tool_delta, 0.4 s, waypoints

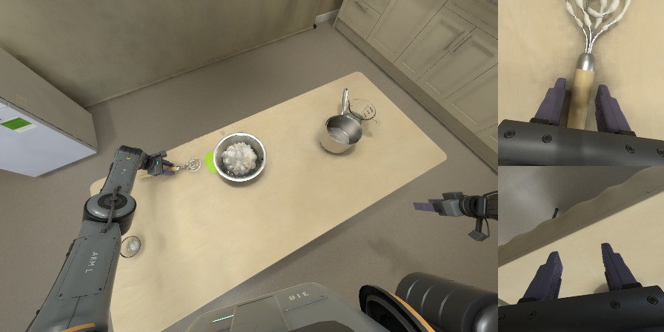R 693 662 95, -4 98 19, -98 0 -19, 55. L -420 832 306, 32 94 12, 23 5 -97, 42. Base. Camera 1615, 0 93 36, 100 0 0

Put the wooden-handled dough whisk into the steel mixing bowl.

R500499500 L500500503501500500460 B500500500
